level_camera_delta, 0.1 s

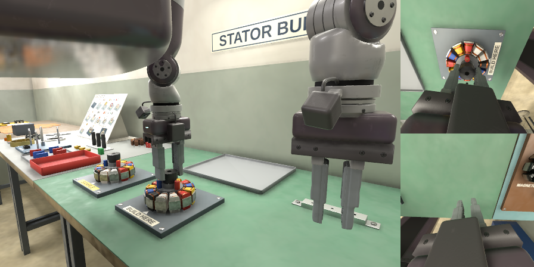R 158 147 269, 0 100 1, 87 0 -49, 19. L -75 175 516, 0 100 1, -78 0 -62, 37. Base. Camera 259, 0 17 99, 100 2 0

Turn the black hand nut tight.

R500500500 L499499499499539501489 B500500500
